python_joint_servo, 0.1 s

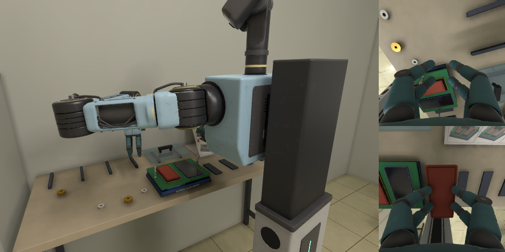R joints 82 39 -82 128 -94 96 5, 340 -87 949, 0 -1 -100, -12 -99 1, 36, tips 18 -26 131, 19 26 131, -19 26 131, -19 -26 131. L joints 82 61 -84 112 -94 90 27, 444 243 929, -1 0 -100, 91 -41 -1, 26, tips 19 21 131, 19 -21 131, -19 -21 131, -19 21 131. Torso joints 682. Base. Camera -348 529 1267, 78 -56 -27, -59 -81 -1
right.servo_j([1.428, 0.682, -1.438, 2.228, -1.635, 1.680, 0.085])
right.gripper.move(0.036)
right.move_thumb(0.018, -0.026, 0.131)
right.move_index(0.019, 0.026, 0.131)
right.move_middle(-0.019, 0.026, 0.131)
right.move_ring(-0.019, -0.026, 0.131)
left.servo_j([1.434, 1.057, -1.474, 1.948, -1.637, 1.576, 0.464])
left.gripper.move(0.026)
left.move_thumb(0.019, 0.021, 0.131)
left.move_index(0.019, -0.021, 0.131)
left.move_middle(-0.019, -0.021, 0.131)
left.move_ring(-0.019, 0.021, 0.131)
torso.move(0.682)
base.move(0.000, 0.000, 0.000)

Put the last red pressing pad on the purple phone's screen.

right.servo_j([1.434, 0.429, -1.458, 2.086, -1.657, 1.680, 0.198])
right.gripper.move(0.021)
right.move_thumb(0.018, -0.016, 0.129)
right.move_index(0.019, 0.011, 0.127)
right.move_middle(-0.019, 0.011, 0.127)
right.move_ring(-0.019, -0.012, 0.127)
left.servo_j([1.425, 1.050, -1.476, 1.869, -1.652, 1.566, 0.585])
left.move_thumb(0.019, 0.022, 0.131)
